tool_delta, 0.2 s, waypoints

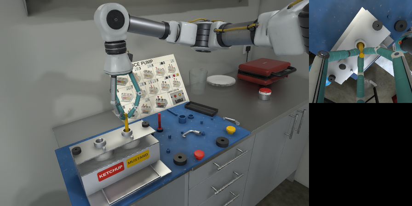R -115 313 573, 0 100 0, 68 0 -74, 8, tips 0 -8 199, 10 7 199, -9 6 199. Base. Camera 525, -2 43 90, 100 6 0

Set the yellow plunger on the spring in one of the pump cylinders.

R500500500500500500504t500497500i501501500m497501500
